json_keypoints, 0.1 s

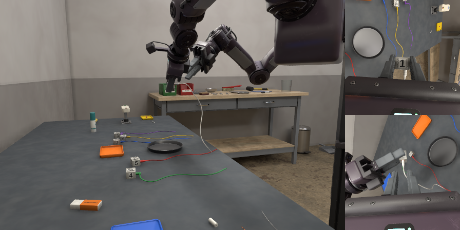R 406 181 279, 20 77 -61, 19 -64 -75, 18. L 442 245 240, 56 -40 -73, 40 -64 66, 29. Camera -85 935 277, 59 -79 -16, -80 -60 -1
{"right": {"points": [382.8, 88.3, 351.9, 402.6, 192.9, 293.3, 410.0, 168.6, 264.8]}, "left": {"points": [374.9, 292.9, 327.2, 451.7, 229.5, 255.8, 431.8, 261.0, 223.4]}}

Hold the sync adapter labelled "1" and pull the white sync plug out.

{"right": {"points": [388.5, 105.1, 339.2, 407.9, 209.6, 280.2, 415.5, 185.1, 251.8]}, "left": {"points": [375.1, 293.4, 327.0, 446.0, 239.0, 246.3, 437.6, 252.3, 232.6]}}
